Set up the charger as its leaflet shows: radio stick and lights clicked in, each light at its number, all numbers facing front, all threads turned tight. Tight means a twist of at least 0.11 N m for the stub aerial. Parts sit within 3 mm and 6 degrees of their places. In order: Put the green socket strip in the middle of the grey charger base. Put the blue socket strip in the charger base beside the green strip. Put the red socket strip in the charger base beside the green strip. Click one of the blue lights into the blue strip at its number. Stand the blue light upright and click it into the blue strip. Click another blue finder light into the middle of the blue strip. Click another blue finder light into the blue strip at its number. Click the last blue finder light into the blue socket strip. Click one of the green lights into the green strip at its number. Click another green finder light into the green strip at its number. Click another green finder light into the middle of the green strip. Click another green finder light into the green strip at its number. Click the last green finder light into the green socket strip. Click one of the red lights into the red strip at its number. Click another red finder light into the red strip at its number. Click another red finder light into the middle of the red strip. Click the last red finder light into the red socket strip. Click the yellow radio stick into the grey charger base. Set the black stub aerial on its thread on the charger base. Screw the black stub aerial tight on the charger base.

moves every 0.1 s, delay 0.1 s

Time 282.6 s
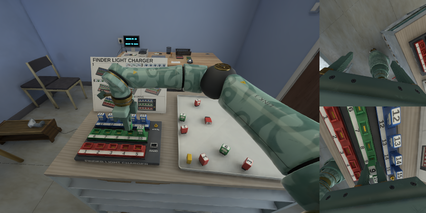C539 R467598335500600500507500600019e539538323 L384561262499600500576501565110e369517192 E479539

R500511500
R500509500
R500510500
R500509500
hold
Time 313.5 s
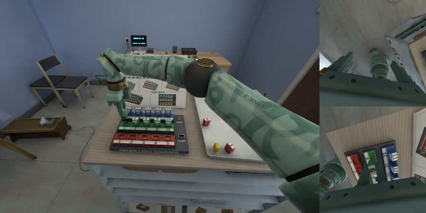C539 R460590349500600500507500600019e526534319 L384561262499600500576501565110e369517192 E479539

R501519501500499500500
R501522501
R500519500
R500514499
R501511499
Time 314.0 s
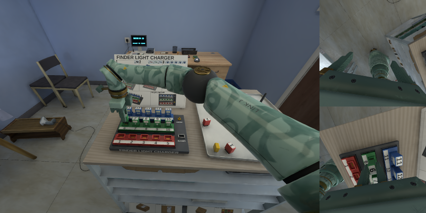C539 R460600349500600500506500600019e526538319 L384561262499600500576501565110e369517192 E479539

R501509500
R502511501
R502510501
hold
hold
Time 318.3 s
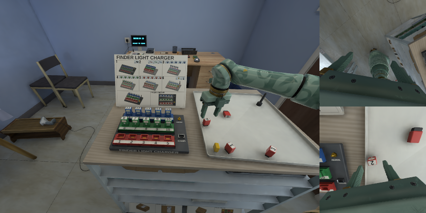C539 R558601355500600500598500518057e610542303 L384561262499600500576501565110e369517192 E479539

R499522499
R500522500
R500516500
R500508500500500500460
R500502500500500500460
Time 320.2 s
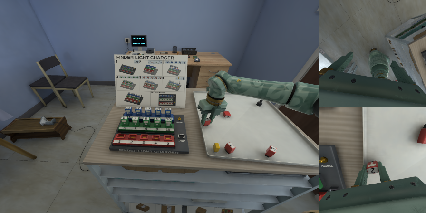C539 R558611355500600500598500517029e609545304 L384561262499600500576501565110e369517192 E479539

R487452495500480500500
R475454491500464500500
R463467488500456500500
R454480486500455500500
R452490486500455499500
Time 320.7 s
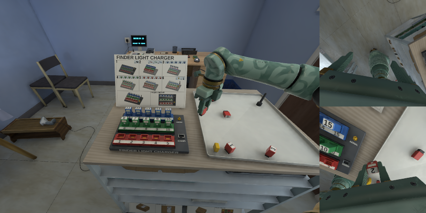C539 R545589351500600500575500567029e605538307 L384561262499600500576501565110e369517192 E479539

R452495485500454500500e471489518
R453497485500455501500
R454498486500456501500
R455499486500455500500
R455499486500455500500
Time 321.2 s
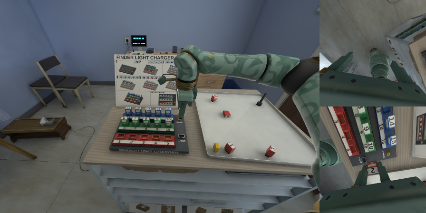C539 R519587344501600500498500600029e589532317 L384561262499600499576501565110e369517192 E479539

R454499486500455501500
R453499486500454501500
R453498486501455501500
R451499485501455501500
R448500484500455501500
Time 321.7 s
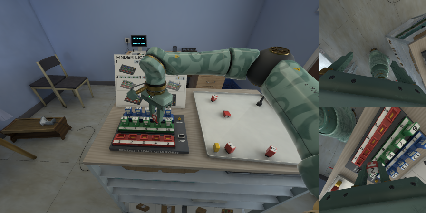C539 R493587336500600500423500564029e567528323 L384561262499600499576501565110e369517192 E479539

R448502484500457501500
R457506487500468501500
R470510490500479501500
R485507495501489501500
R496502499
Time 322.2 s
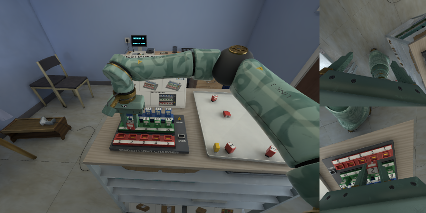C539 R471590330500600499400500508029e544527323 L384561262499600499576501565110e369517192 E479539

R500499500500500500500
hold
hold
R501510500500500500500
R501520501500499500500
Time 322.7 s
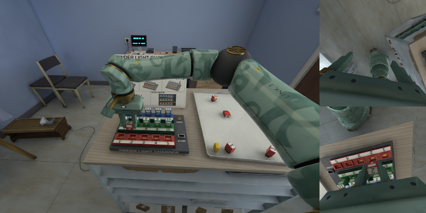C539 R470590330500600500400500507029e543528323 L384561262499600500576501565110e369517192 E479539

R500522501
R500520501
R500516500
R500511499
R500509499
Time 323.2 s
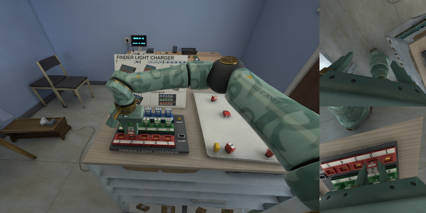C539 R470601330500600500400500506029e542534323 L384561262499600500576501565110e369517192 E479539

R500510500
R500509500
hold
hold
R500500500
R500497500
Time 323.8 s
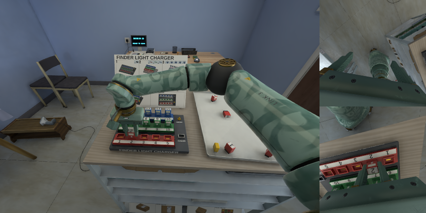C539 R470603330500600500400500506029e542535324 L384561262499600500576501565110e369517193 E479539

hold
R500497499
R500497499
hold
hold
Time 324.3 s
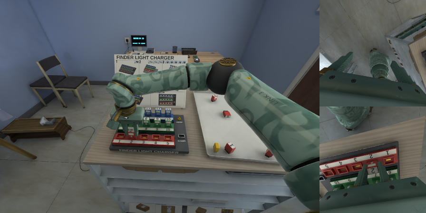C539 R470602330500600500400500506029e542535324 L384561262499600500576501565110e369517192 E479539

R500500500
R500502500500500500510
hold
hold
hold
R501496499
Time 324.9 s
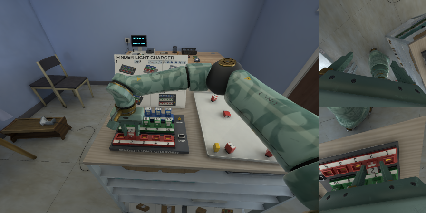C539 R470603330500600500400500506039e542535324 L384561262499600500576501565110e369517192 E479539

R500479499
R503461499500501500500
R518458497500508500500
R535467495500515500504
R551486494500519500500
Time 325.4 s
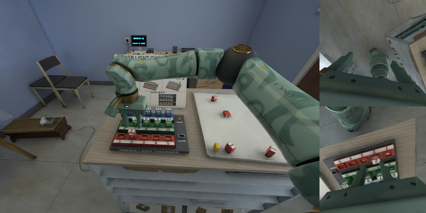C539 R476588330500600500401500514039e546527323 L384561262499600500576501565110e369517192 E479539

R561502493499521500500
R564511493499522500500e562514496
R564512493499523499503
R566512492499524499500
R566511491499524499500
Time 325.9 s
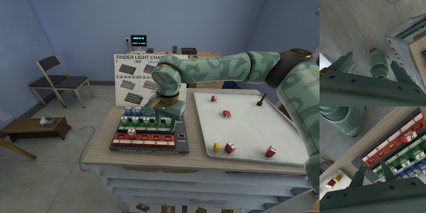C539 R508589326499600500415499552046e578529321 L384560262499600500576501565110e369517192 E479539

R565512492499524499500
R565512492499524499503
R565512492499523499500
R565512492500522499500
R565512492500521499500
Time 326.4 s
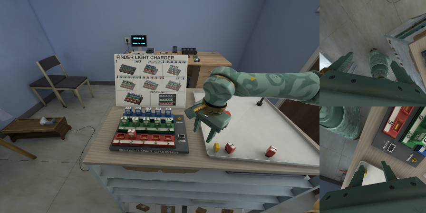C539 R543595322499600500445499583049e610536302 L384560262499600500576501565110e369517192 E479539

R562511492499520499500
R553509493499515499500
R540507495500510499500
R522504497500505499500
R508502499
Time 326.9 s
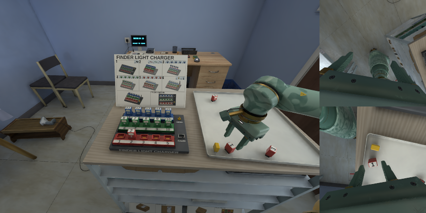C539 R570600318499600500470499595049e628543276 L384560262499600500576501565110e369517192 E479539

hold
hold
R500509501500500500505
R500517501500500500507
R500522501
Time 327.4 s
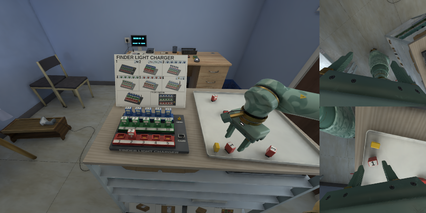C539 R571603318500600500470500595056e629543274 L384560262499600500576501565110e369517192 E479539

R500522501
R500515500
R501507499500500500460
R500502499500500500460
R500500500500500500460
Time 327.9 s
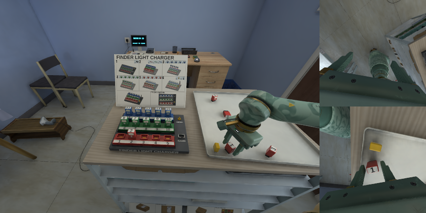C539 R571611319500600500470500595031e628543276 L384560262499600500576501565110e369517192 E479539

R500500500500500500490
R500500500501500500490
R500500499501500500490
R500500499500500500500
hold
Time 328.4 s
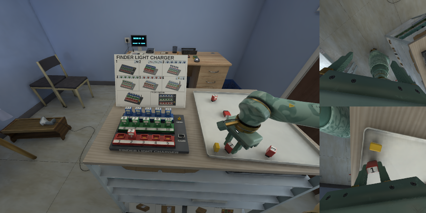C539 R571611319500600501470499595029e628543276 L384560262499600500576501565110e369517192 E479539

hold
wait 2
R500480500500501500500
R497461500500504500500
R483456501500511500500
R465462503499518500500
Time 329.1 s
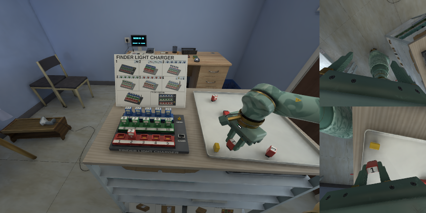C539 R570603319500600501473499596029e628543275 L384560262499600500576501565110e369517192 E479539

R450473506499523500500e475484549
R442484506499526500500
R441489506500527500500
R439490506500527501500
R439490506500528501500
